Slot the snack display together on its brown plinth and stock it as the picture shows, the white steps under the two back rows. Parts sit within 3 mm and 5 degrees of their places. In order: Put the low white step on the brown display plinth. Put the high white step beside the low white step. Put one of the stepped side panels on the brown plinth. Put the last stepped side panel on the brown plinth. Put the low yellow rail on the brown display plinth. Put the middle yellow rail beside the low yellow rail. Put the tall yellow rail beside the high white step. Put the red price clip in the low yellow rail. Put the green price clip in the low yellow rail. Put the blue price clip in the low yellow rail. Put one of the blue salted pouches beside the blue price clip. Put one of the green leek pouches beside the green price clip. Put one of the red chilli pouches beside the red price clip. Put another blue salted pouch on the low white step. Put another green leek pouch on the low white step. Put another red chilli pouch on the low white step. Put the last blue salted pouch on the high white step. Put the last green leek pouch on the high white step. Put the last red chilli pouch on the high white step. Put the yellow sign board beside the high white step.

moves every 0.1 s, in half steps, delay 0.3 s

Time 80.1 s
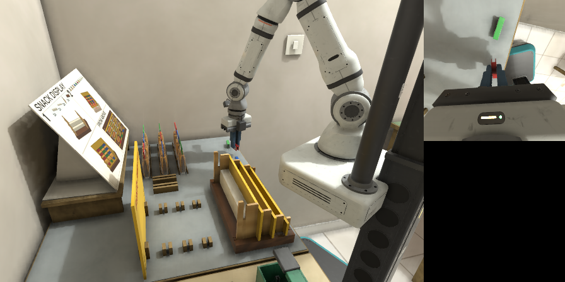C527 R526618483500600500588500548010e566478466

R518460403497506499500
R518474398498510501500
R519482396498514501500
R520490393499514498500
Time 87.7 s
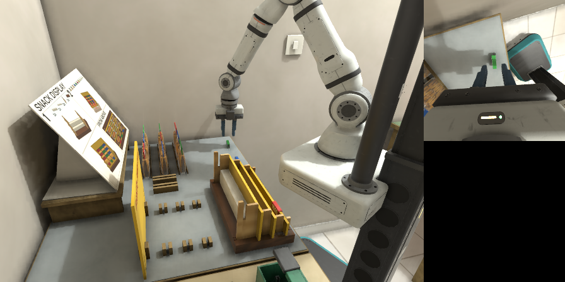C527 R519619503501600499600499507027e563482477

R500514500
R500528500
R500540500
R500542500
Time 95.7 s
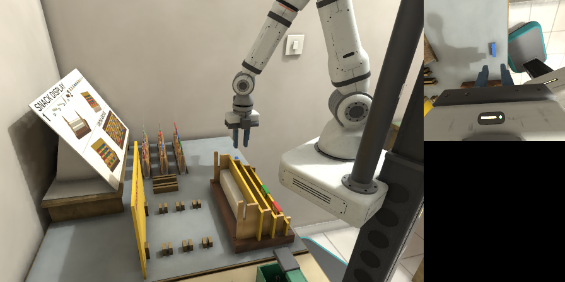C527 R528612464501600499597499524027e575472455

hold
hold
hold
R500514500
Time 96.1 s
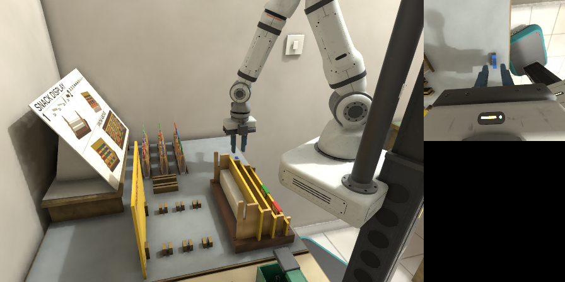C527 R527619468501600499597499524027e566476459

R500530500500502500500
R500542500
R500542500
R502536499
R500526500
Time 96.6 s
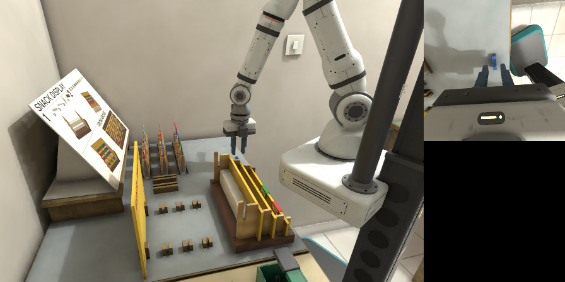C527 R527622468501600500597499523027e561479460

R500514500
hold
hold
R500500500501500502473
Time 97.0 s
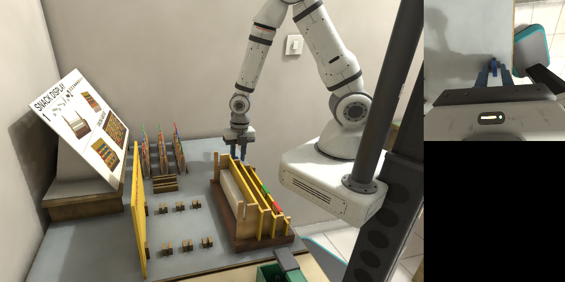C527 R527629468501600500597499523027e556483461

hold
R500500500500500500500
hold
hold
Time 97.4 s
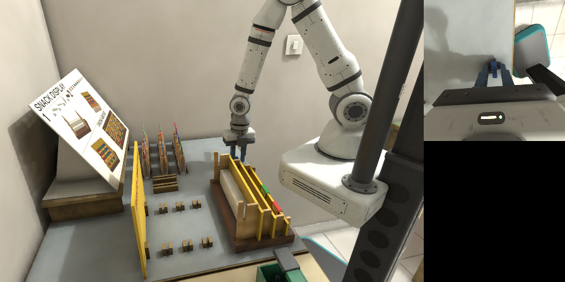C527 R527630468500600500597500523023e555483461

hold
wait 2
R500480500
R501460497
R504434485
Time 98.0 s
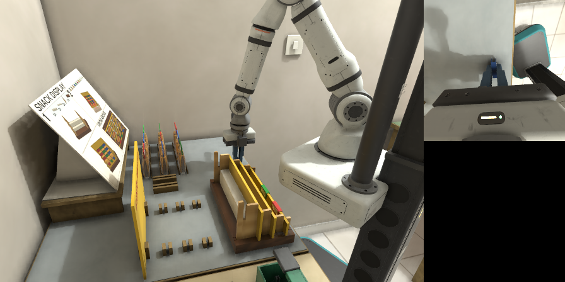C527 R527630468501600500597499523010e555483461

R507422468
R511420444
R515432424
R518450407
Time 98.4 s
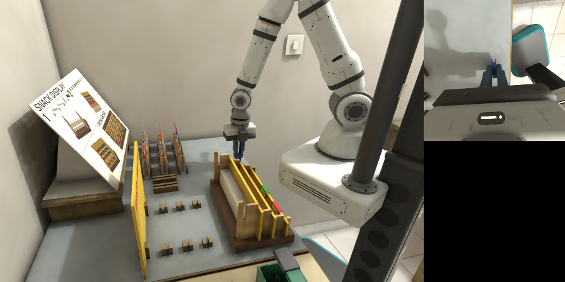C527 R527620466500600500597500523010e567476457

R519466400
R521478395
R523486394
R521500399
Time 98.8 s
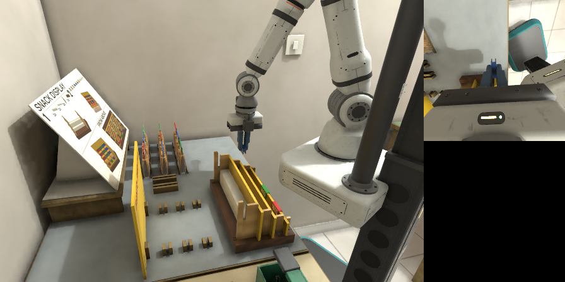C527 R530608452500600501597500523010e579471450

R519512409
R512522437
R506526466
R503520488
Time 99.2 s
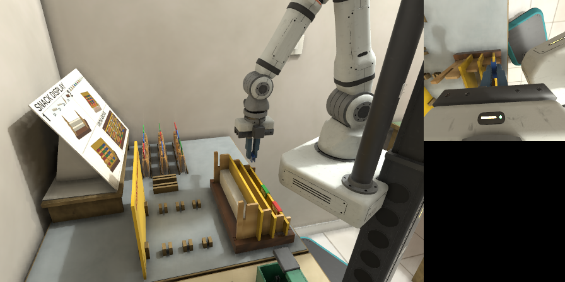C527 R535605429500600501597499523010e584469441

hold
hold
hold
R498508501
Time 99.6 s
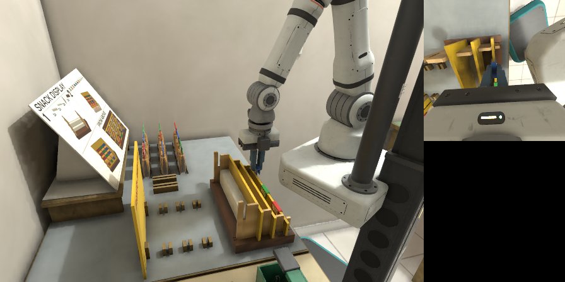C527 R536609423501600500597499523010e580471438

R500514500
R500518500
R500518500
R500518500
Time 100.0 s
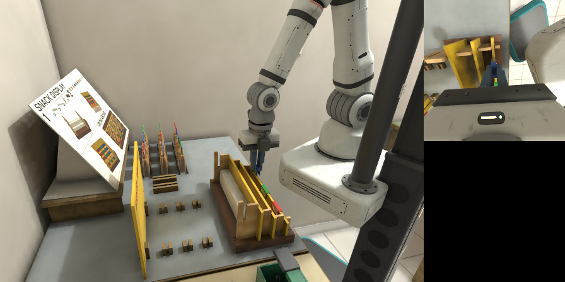C527 R536610423501600500597499523010e579471438

R500518500
R500518500
R500516500
R500510500
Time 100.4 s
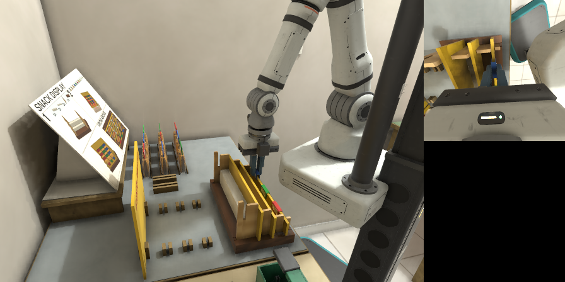C527 R536614423501600500597499523010e575473436

hold
hold
R500500500
hold
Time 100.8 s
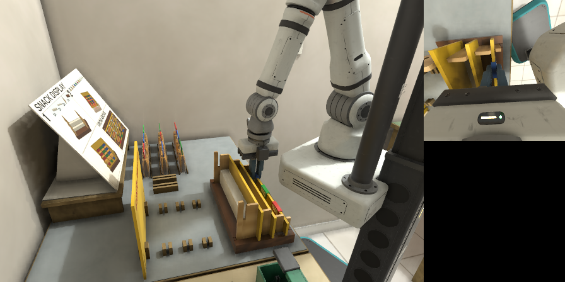C527 R536616423501600500597499523010e573474435

hold
hold
R500500500500500500514
R500500500500500500511
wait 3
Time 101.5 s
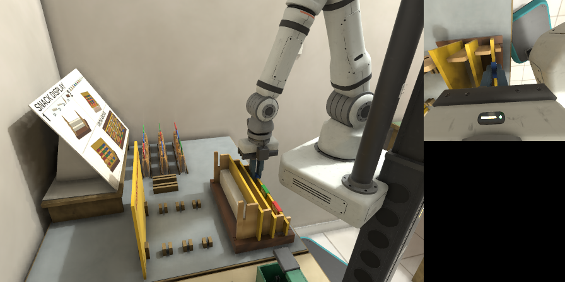C527 R536616423501600500597499523017e573474435

hold
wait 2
R500480500
R496458502
R486434513
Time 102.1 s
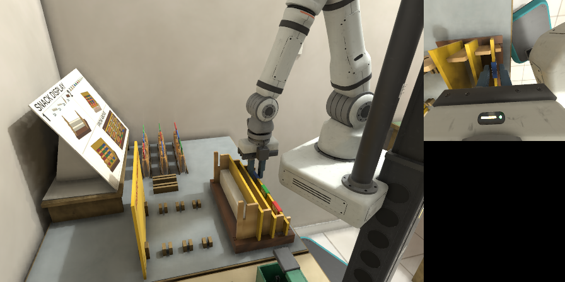C527 R536616423501600500597499523021e573474435

R469422528
R448428545
R431444559
R419462567
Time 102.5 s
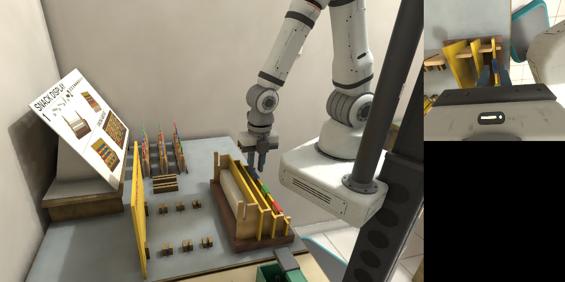C527 R534607424500600500597500523021e583470440

R414474572
R415484573
R413490574500500500504
R413496574
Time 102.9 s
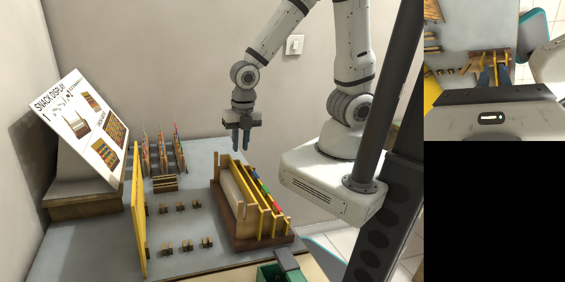C527 R520596436501600499597499523021e581470445

R413500574503500501500
R413502574503500501497
R413502574
R413504574
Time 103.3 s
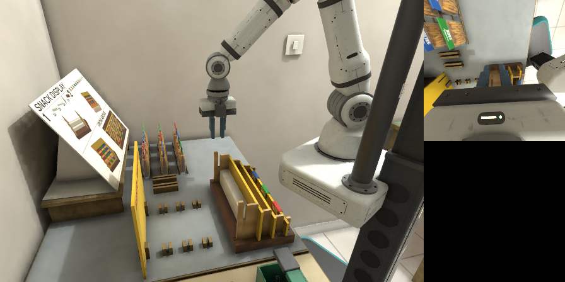C527 R502594451501600499597499523025e569474451

R413506574
R418508570
R426510564
R445514548
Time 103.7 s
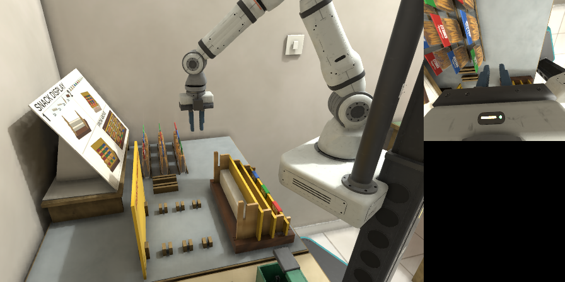C527 R484594467501600499597499523022e556482457

R464516531501500502504
R483510515
hold
R500498500500500500497
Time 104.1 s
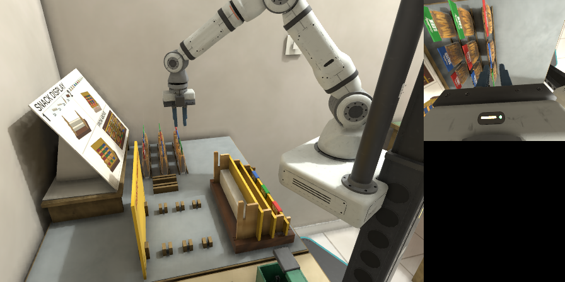C527 R470597479501600499597499523022e546490463

hold
hold
hold
hold
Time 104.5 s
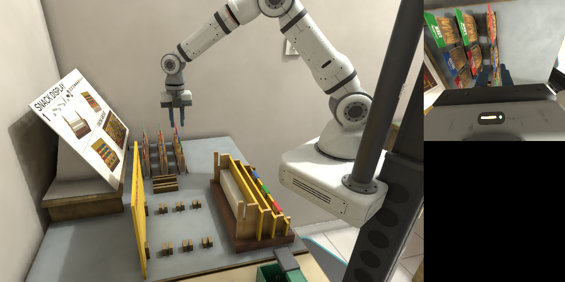C527 R469597480501600499597499523026e546491463

hold
R500518500
R500536500
R500548500
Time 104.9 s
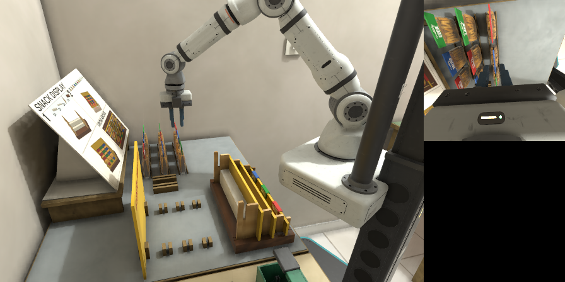C527 R469597480501600499597499523023e546491463

R500546500
R502540499501500502500
R502534499
R500518500
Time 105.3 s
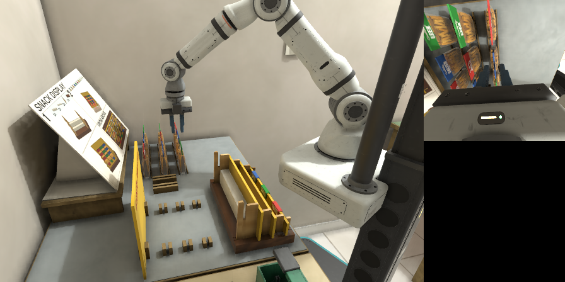C527 R469606480501600499597499523023e542494464

R500506500
hold
R500500500500500500477
hold
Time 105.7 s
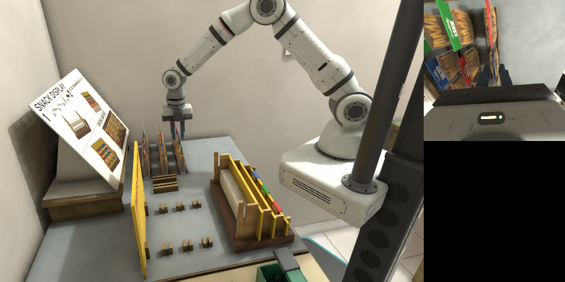C527 R469611480500600500597500523023e541496464

hold
hold
hold
hold
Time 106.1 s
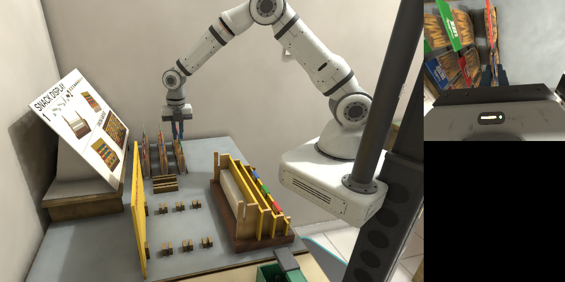C527 R469611480500600500597500523005e541496464

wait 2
R502478499
R501456497
R501426497
R503406496
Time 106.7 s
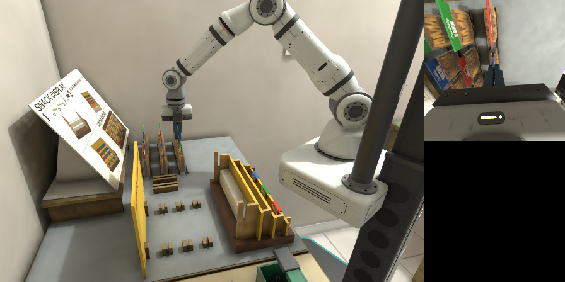C527 R469610480500600500597500523002e541495464

R506392495
R513390490
R525396477
R538408464
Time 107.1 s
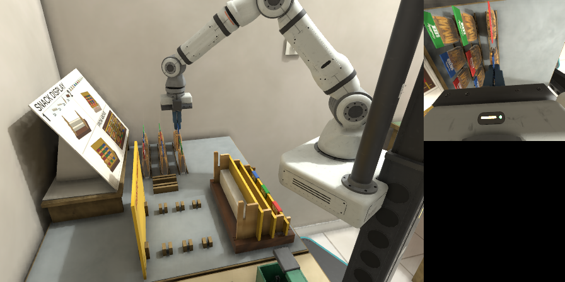C527 R469594479500600500597500523002e549488462

R558440446
R574474432
R581494424
R582498421
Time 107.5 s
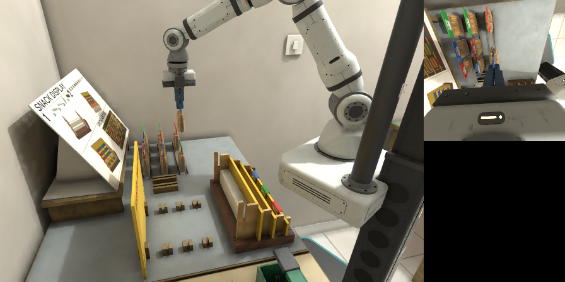C527 R475574474500600500597500523002e561479457

R584498420
R583498423
R583498423
R582498421
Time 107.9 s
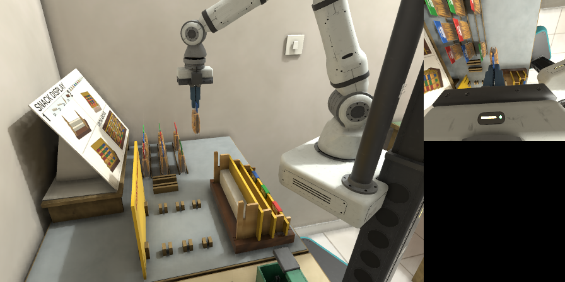C527 R492572458500600500597500523002e577471451

R582498421
R582498421
R583500423
R581506424
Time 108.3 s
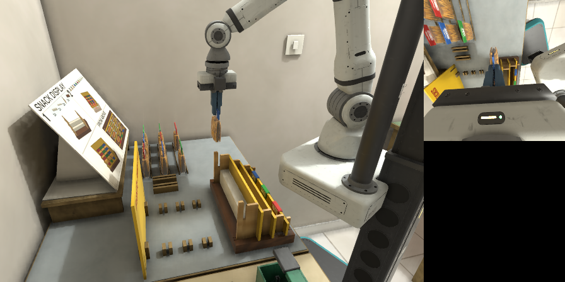C527 R507572444500600500597500523002e588468448

R567530435
R548554453
R526558475
R510546489
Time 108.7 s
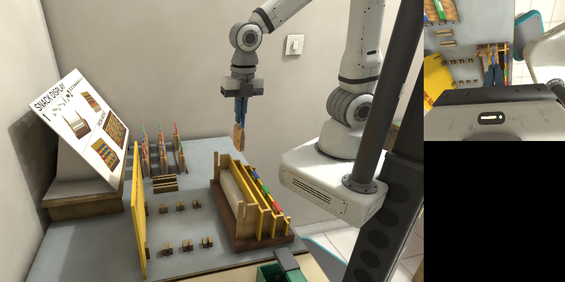C527 R526573426500600501597500523002e603466446

R503526496
hold
hold
hold
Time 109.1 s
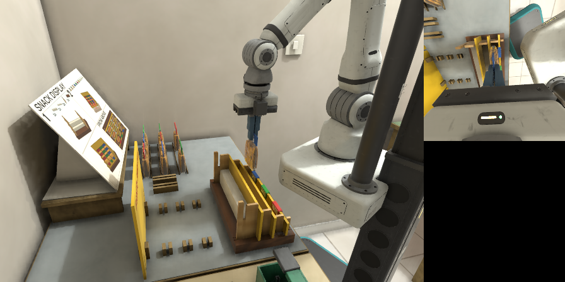C527 R531584422501600500597499523002e599466444

R500504500
R500512500
R501520502
R500528500
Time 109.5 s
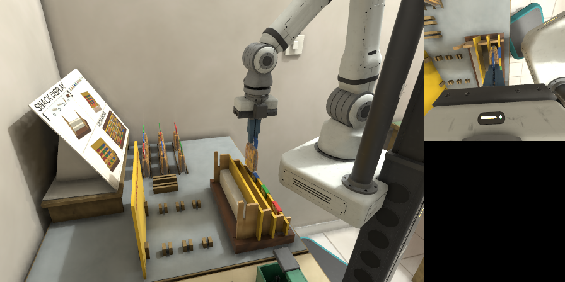C527 R531584421500600500597500523002e598466444

R500540500
R500548500
R500552500
R500550500
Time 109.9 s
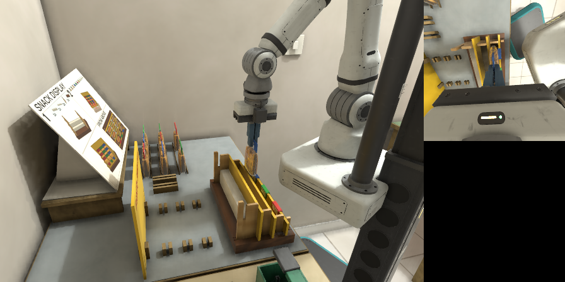C527 R531589422500600500597500523002e594467443

R500542500
R500530500
R501516502
hold
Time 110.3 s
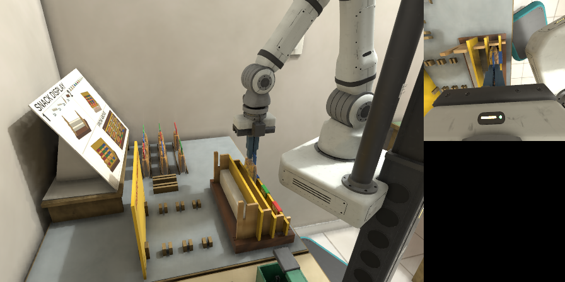C527 R531600422501600500597499523002e585469440

R500500500
hold
R500500500500500500514
R500500500500500500511
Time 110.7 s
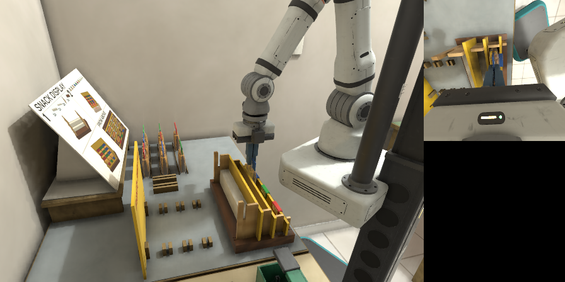C527 R531603422500600500597500523002e584470439

hold
hold
hold
hold
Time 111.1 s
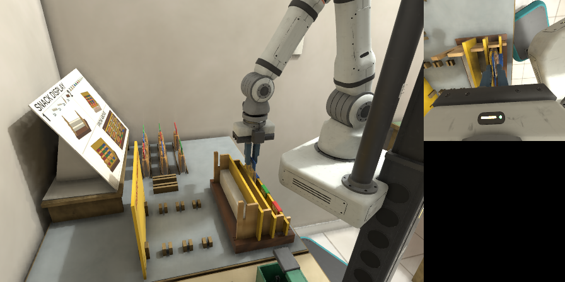C527 R531603422500600500597500523013e584470439

R500480500
R496460502
R478446515
R455450530500500500505
R427464548
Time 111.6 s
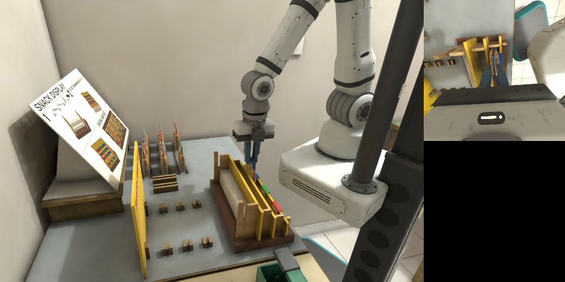C527 R531600422500600500597500523013e585469440

R412482557
R404496563
R402502564
R404506563
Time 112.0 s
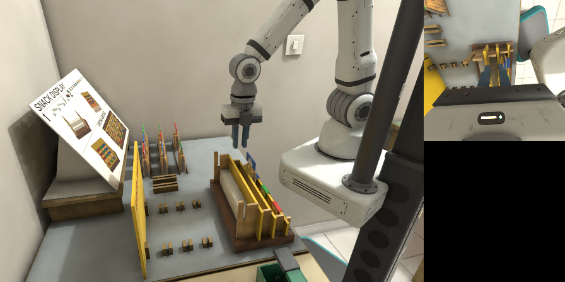C527 R518591430500600500597500523018e584469443

R404508563500500500504
R404510563
R404512563501500502505
R409514561
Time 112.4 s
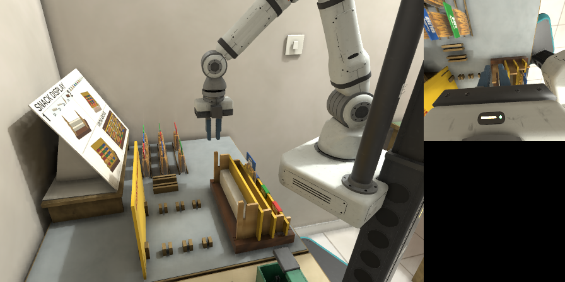C527 R498592443501600499597499523018e569474447

R417516555
R439520540
R461520525
R483512510
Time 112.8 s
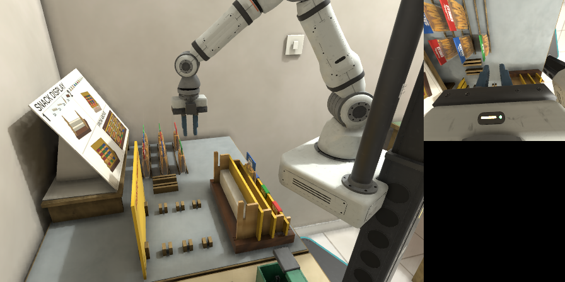C527 R479595456501600499597499523023e555483452

hold
R500500500
hold
R500502500
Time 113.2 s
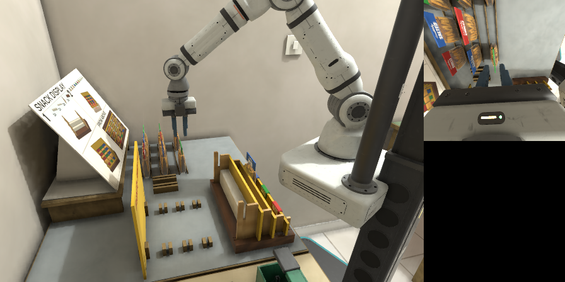C527 R474597459500600499597500523023e550486453

R500518500
R500534500
R500546500
R500548500
R500542500
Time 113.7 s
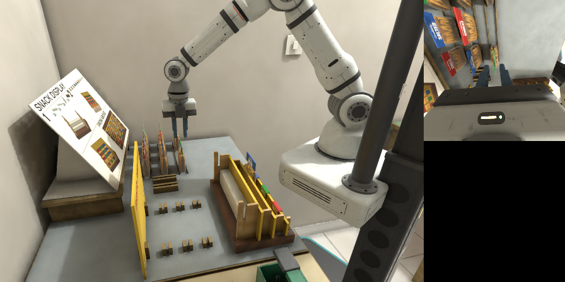C527 R474601459500600500597500523023e548487453

R500532500
R500518500
hold
hold
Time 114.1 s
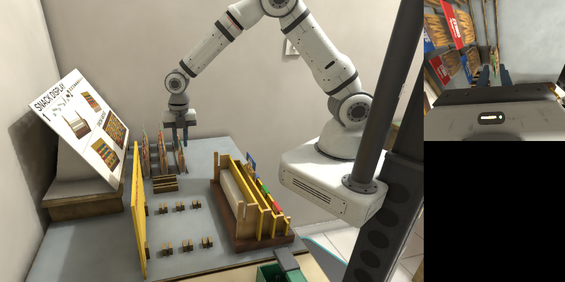C527 R474610459500600500597500523023e544491454

R502500499500500500477
hold
hold
hold
hold
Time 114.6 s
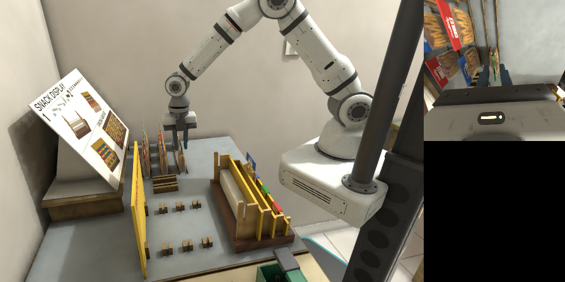C527 R474611459500600500597500523023e544491454

hold
hold
hold
hold
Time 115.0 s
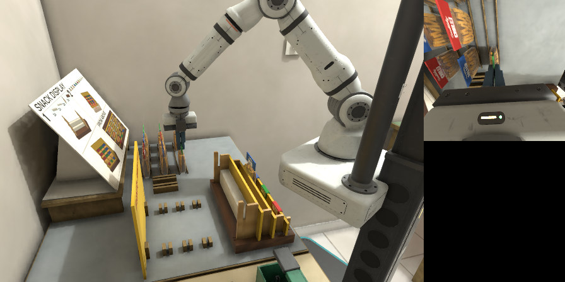C527 R474611459500600500597500523002e544491454

hold
R500478500
R500456500
R500426500
R504406498
R506392495
R511390490
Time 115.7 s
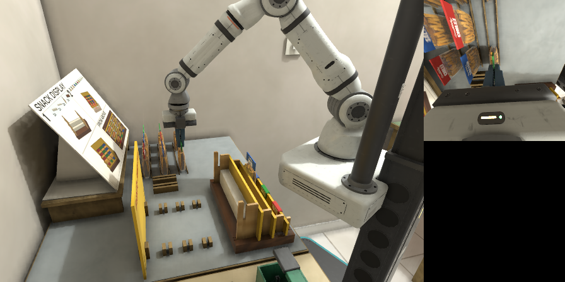C527 R474605459500600500597500523002e548488453

R522392481
R534402468
R554428450
R571456435
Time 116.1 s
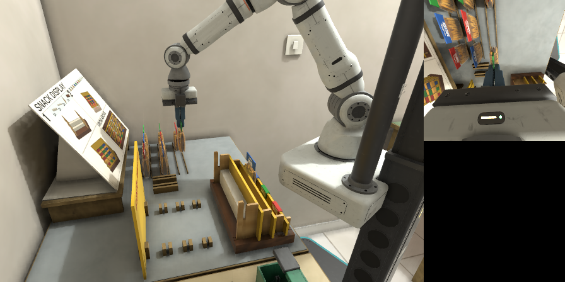C527 R475583458500600500597500523002e559480452

R580474427
R581478424
R583480423
R584480425
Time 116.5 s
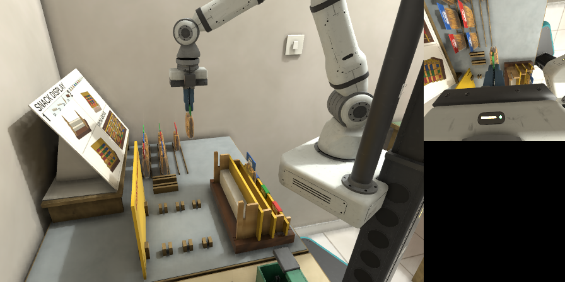C527 R487569447500600500597500523002e574472447

R584480425
R583480423
R583480423
R583480423499500498500
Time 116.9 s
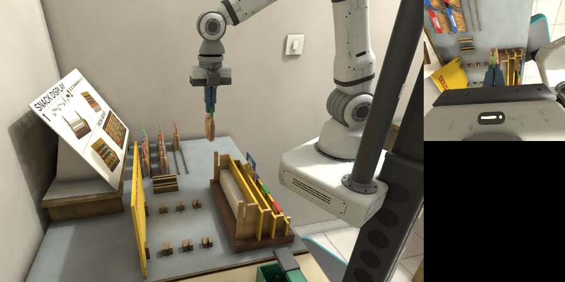C527 R502566433500600500597500523002e586468445

R583482423
R580492427
R567530440
R549570455
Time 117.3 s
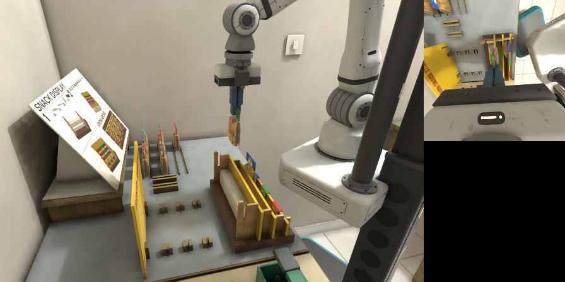C527 R520562418500600500597500523002e600466445

R528594471
R515594484
R506576495
R501552497
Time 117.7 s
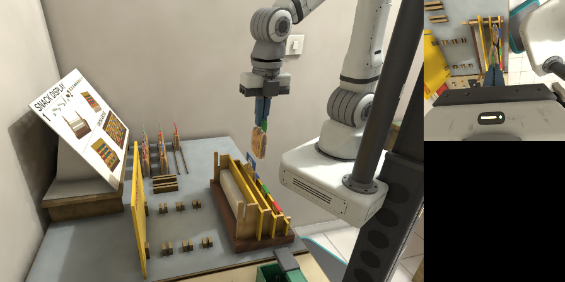C527 R534570404500600501597499523002e603466444

R500526500
hold
hold
hold
